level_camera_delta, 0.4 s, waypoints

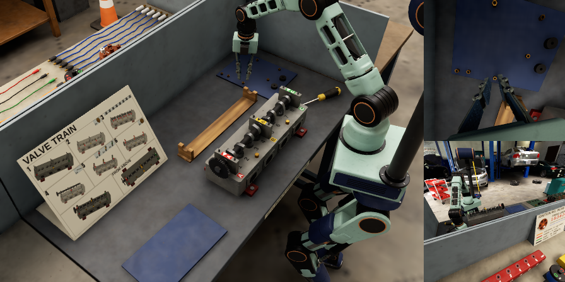R 133 1085 1441, 1 100 -1, 99 -1 -15, 21. Base. Camera 1140, 0 72 70, 100 0 0

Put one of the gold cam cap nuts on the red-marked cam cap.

R500525497500498500500 B500500500
